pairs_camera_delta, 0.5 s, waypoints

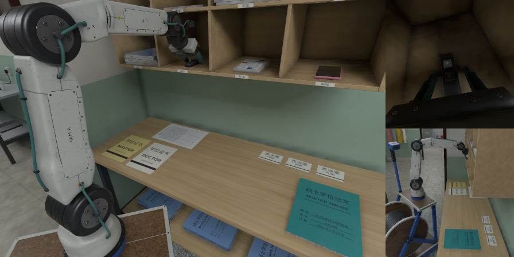R 5 -302 948, 42 32 85, 85 21 -49, 66. Camera 1468, -6 -88 -48

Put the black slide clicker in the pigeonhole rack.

position x=-15 y=-3 z=-26 grip=-1
